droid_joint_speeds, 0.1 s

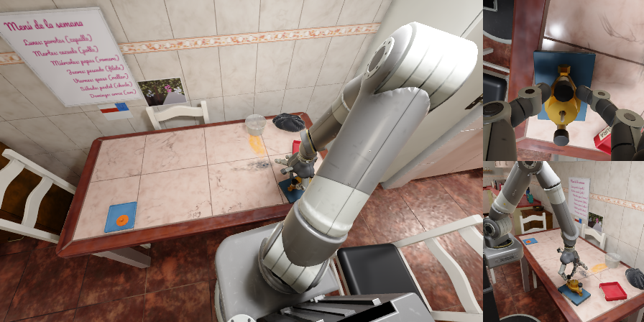R joints 53 30 20 132 -35 25 -22, 376 -222 114, 0 0 -100, 99 12 0, 33, tips 0 -29 176, 30 125 157, 0 27 178, -30 125 157. Torso joints 829. Base. Camera 10 137 902, 56 -15 -82, -27 -96 0

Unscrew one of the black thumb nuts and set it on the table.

[-0.37, -0.05, -0.40, -0.01, 0.58, -0.08, 1.28, 0.78, 0.000, 0.000, 0.000, 0.000, 0.000, 0.000, 0.000, 0.000, 0.000, 0.000, 0.000, 0.000, 0.000, 0.000, 0.000, 0.00]
